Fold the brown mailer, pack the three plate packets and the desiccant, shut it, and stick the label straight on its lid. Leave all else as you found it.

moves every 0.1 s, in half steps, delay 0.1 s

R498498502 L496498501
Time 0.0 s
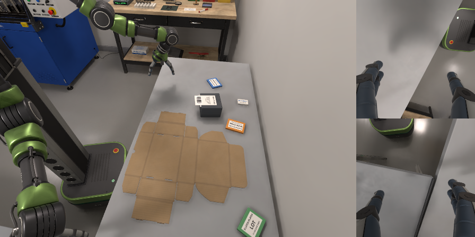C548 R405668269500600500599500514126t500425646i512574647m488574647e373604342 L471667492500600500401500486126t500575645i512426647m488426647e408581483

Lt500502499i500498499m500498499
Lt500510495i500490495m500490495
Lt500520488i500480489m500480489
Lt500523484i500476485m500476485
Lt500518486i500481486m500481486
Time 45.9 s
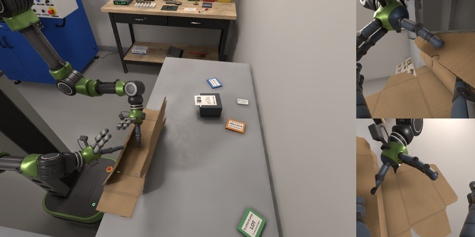C548 R435651354586485549502406467126t500401629i512601629m488601629e304639330 L446664362492523403519596521126t500590638i512399629m488399629e364640432

R416500507514508482500 Lt500520479
R438506504510506487500t500489492 Lt500520479
R464508503507504491500t500490493 Lt500520479
R482506500t500492495 Lt500519479
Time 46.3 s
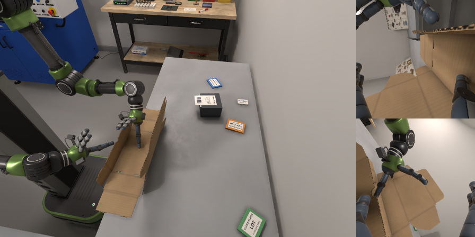C548 R422650355586474544492408460126t500402630i512601629m488601629e289634331 L446663362492523403520596521126t500590638i512399629m488399629e364640432

Lt500519479
Lt500519479
Lt500520479
Lt500520479
Lt500520479
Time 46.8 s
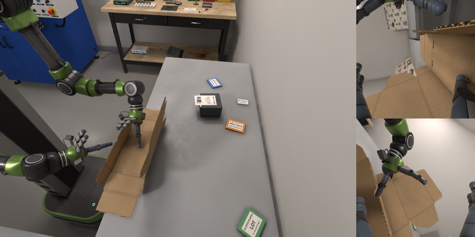C548 R420651355586472543491409459126t500397627i512601629m488601629e287633331 L446664362492523403520596521126t500590638i512399629m488399629e364640432

Lt500520479
R502502498 Lt500520479
Lt500520479
Lt500520479
Lt500520479
Lt500520479
Lt500520479
Lt500520479
Lt500520479
Lt500520479
Lt500520479
Lt500520479
Lt500520479
Lt500520479
Lt500520479
Lt500520479
Lt500520479
Lt500520479
Lt500520479
Lt500520479
Lt500520479
R502498500 Lt500520479
R504486499494496501500 Lt500520479
R506470501486492500500 Lt500520479
R510448501476486499500 Lt500520479
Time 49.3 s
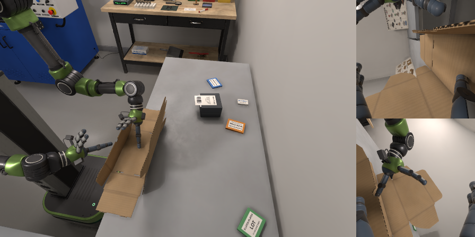C548 R421650355585472544491409460126t500397627i512601629m488601629e287633331 L446664362492523403520596521126t500590638i512399629m488399629e364640432

R514436500469480498500 Lt500520479
R519438493465476497500 Lt500520479
R526450484463472493500 Lt500520479
R531470474464468489500 Lt500520479
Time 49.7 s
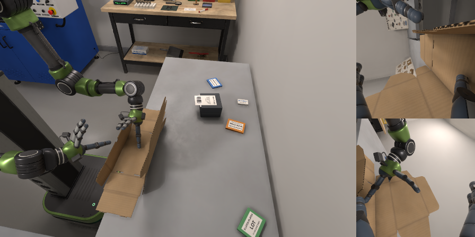C548 R422640355580480557493403475126t500397627i512601629m488601629e291634333 L446664362492523403520596521126t500590638i512399629m488399629e364640432

R536482465466466486500 Lt500520479
R537492459468464486500 Lt500520479
R539494456468464484500 Lt500520479
R537498457468464484500 Lt500520479
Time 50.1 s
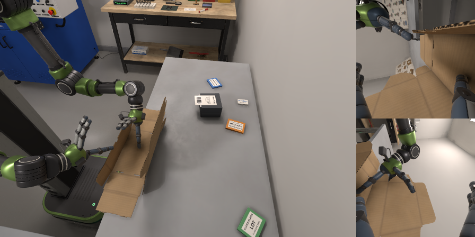C548 R427638351566487574489401492126t500397627i512601629m488601629e305639334 L446664362492523403520596521126t500590638i512399629m488399629e364640432

R534498455468466484500 Lt500520479
R532502455468466484500 Lt500520479
R528506454470464484500 Lt500520479
R520514455471462482500 Lt500520479
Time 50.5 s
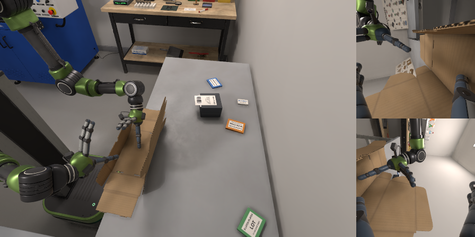C548 R432638344550496586480402507126t500397627i512601629m488601629e322641330 L446664362492523403519596521126t500590638i512399629m488399629e364640432

R514520454475460481500 Lt500520479
R508526453477460481500 Lt500520479
R505530451477460481500 Lt500520479
R503530449477460481500 Lt500520479
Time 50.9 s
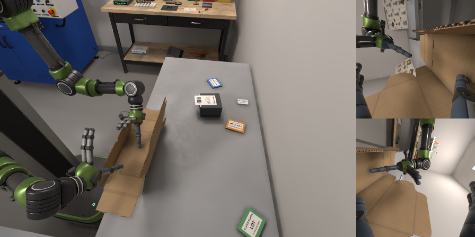C548 R434641337530504595468406514126t500397627i512601629m488601629e335641324 L446664362492523403519596521126t500590638i512399629m488399629e364640432

R505532447477460481500 Lt500520479
R505532445477460481500 Lt500520479
R505534445477460479500 Lt500520479
R505534445477460479500 Lt500520479
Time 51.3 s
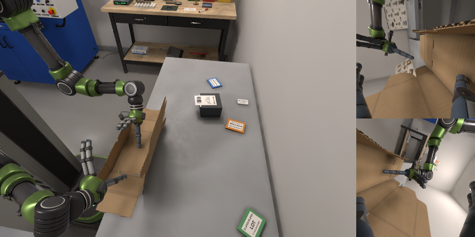C548 R435646329510514599454413517126t500397627i512601629m488601629e345639318 L446664362492523403519596522126t500590638i512399629m488399629e364640432

R504536443477460479500 Lt500520479
R506536441477460481500 Lt500520479
R508536440477460481500 Lt500520479
R517538443479464483500 Lt500520479
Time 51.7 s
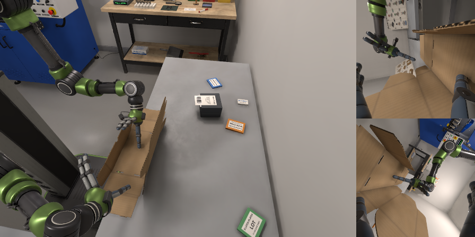C548 R435653320490526596441420515126t500397627i512601629m488601629e355636312 L446664362492524403519596522126t500590638i512399629m488399629e364640432

R528540450482470484500 Lt500520479
R552546465487480490500 Lt500520479
R568548483491488493500 Lt500520479
R570548511 Lt500520479
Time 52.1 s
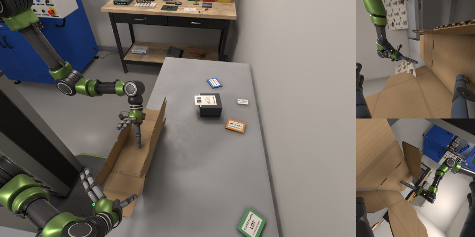C548 R440659312478535591433427512126t500397627i512601629m488601629e364632306 L446664362492524403519596522126t500590638i512399629m488399629e364640432

R555544537 Lt500520479
R530538559 Lt500520479
R505528566 Lt500520479
R471514554 Lt500520479
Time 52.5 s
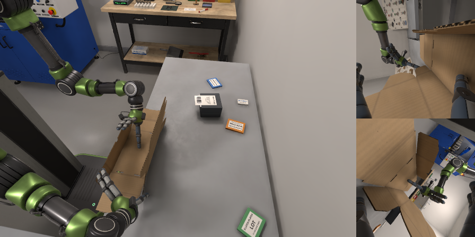C548 R448666317476536590432427511126t500397627i512601629m488601629e372627306 L446664362492524403519596522126t500590638i512399629m488399629e364640432

R445502540 Lt500520479
R426494536 Lt500520479
R425490544t500501500 Lt500520479
R436490561 Lt500520479
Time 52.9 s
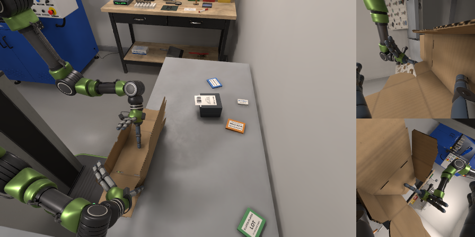C548 R440667324477537590432428513126t500396627i512601629m488601629e364633311 L446664362492524403519596522126t500590638i512399629m488399629e364640432

R454490575 Lt500520479
R479494586 Lt500520479
R502498589 Lt500520479
R527502581 Lt500520479
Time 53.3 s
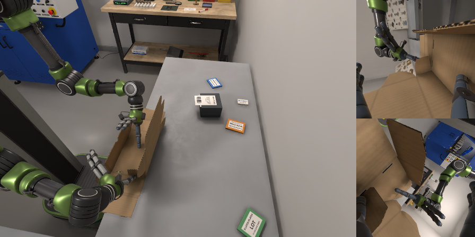C548 R433666336477537590432428513126t500399628i512601629m488601629e354637317 L446664362492524403519596522126t500590638i512399629m488399629e364640432

R544504569t500498498 Lt500520479
R549506550t500497497 Lt500520479
R545506534 Lt500520479
R531504518 Lt500520479
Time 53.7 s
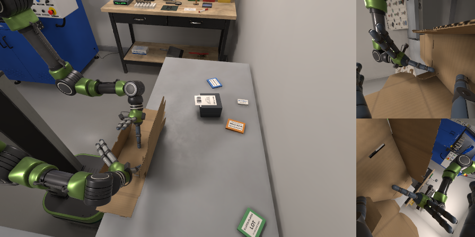C548 R439666347477537590432427512126t500399628i512601629m488601629e357637320 L446664362492523403519596522126t500590638i512399629m488399629e364640432

R517502508t500496496 Lt500520479
Rt500495495 Lt500520479
Lt500520479
Rt500494494 Lt500520479
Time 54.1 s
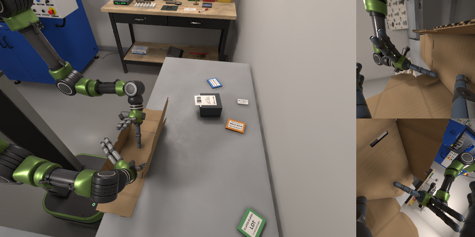C548 R442667348477537590432427512126t500400629i512601629m488601629e360636320 L446664362492523403519596522126t500590638i512399629m488399629e364640432

Rt500493494 Lt500520479
R491498495 Lt500520479
R480496487t500493494 Lt500520479
R462494473 Lt500520479
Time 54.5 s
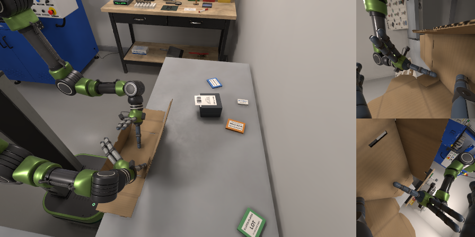C548 R442667348477537590432427512126t500396626i512601629m488601629e359636320 L446664362492523403519596521126t500590638i512399629m488399629e364640432

R450494458 Lt500520479
R448494446t500500499 Lt500520479
R455496437t500501501 Lt500520479
R467498436t500503502 Lt500520479
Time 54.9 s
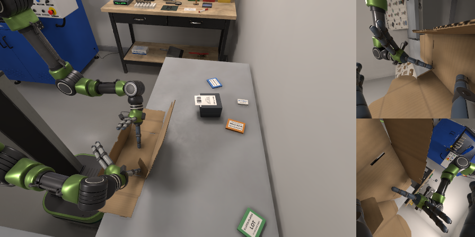C548 R435666342477537590432428512126t500394624i512601629m488601629e354637320 L446664362492523403519596521126t500590638i512399629m488399629e364640432

R469498434t500501501 Lt500520479
R451498434t500502501 Lt500520479
R426496433498500500500 Lt500520479
R399496439496504501500 Lt500520479
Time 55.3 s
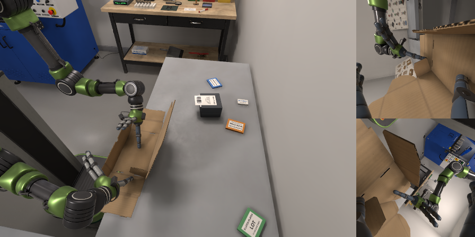C548 R429665331477537590432428512126t500398628i512601629m488601629e352638317 L446664362492523403519596522126t500590638i512399629m488399629e364640432

R382496449492506501500 Lt500520479
R374498462492508501500 Lt500520479
R374500479492508501500 Lt500520479
R387504501494506501500t500496497 Lt500520479
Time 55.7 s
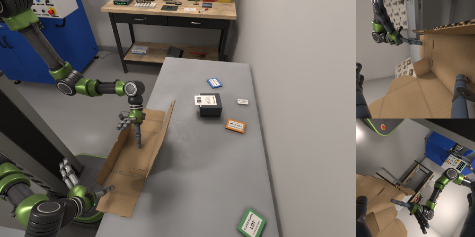C548 R411665323481540590433428518126t500401629i512601629m488601629e339641320 L446664362492524403519596522126t500590638i512399629m488399629e364640432

R409508526 Lt500520479
R444516552 Lt500520479
R481520565 Lt500520479
R520518556 Lt500520479
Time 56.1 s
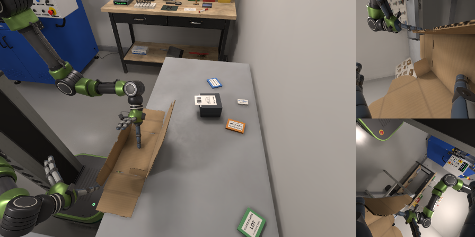C548 R397666327483542589433429521126t500397626i512601629m488601629e326642329 L446664362492523403520596521126t500590638i512399629m488399629e364640432

R540510539t500501501 Lt500520479
R538508527t500503503 Lt500519479
R525506523t500505505 Lt500518480
Rt500507506 Lt500519480
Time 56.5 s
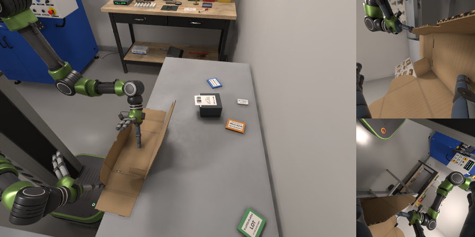C548 R402668332486545588434429525126t500393623i512601629m488601629e324642329 L446664361492525403520595523126t500591637i512399629m488399629e364640432

Rt500505504 Lt500519479
Rt500503502 Lt500519479
Lt500520479
Lt500520479
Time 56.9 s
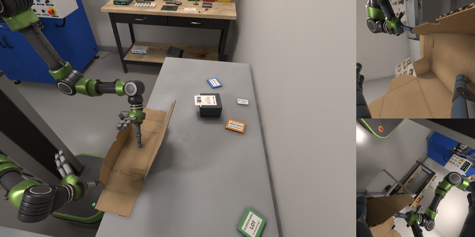C548 R402668334483542589433429521126t500400629i512601629m488601629e325642329 L447664362492524403520596522126t500590638i512399629m488399629e364640432

Rt500499499 Lt500520479
R499498496t500498498 Lt500520479
Lt500520479
Rt500497497 Lt500520479
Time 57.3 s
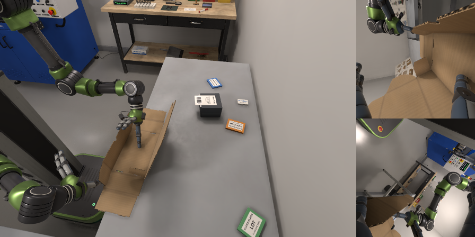C548 R402668333482542589433428521126t500400629i512601629m488601629e326642329 L447664362492524403520596522126t500590638i512399629m488399629e364640432

Rt500496497 Lt500520479
Rt500495496 Lt500520479
Lt500520479
Rt500497497 Lt500520479
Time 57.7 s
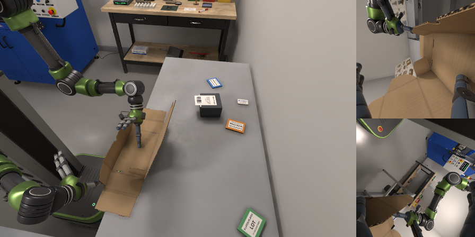C548 R402668333482542589433428520126t500398627i512601629m488601629e326642328 L446664362492524403520596522126t500590638i512399629m488399629e364640432

Rt500497497 Lt500520479
R504500497 Lt500520479
R528498496 Lt500520479
R554494495500496498500 Lt500520479
R575492506498492498500t500495496 Lt500520479
R580492522498488498500 Lt500519479
